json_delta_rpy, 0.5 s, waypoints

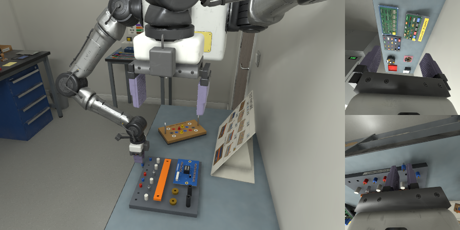R 158 -176 60, 0 0 -100, -100 -8 0, 21. L 609 89 607, 0 0 -100, 0 100 0, 94. Base. Camera 948 179 779, -84 -21 -50, -24 97 0

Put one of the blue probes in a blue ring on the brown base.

{"right": {"position": {"x": -1.8, "y": 0.5, "z": -28.6}, "rotation": {"roll": 0.0, "pitch": 0.0, "yaw": 0.1}}, "left": {"position": {"x": -0.1, "y": 0.0, "z": -0.2}}}
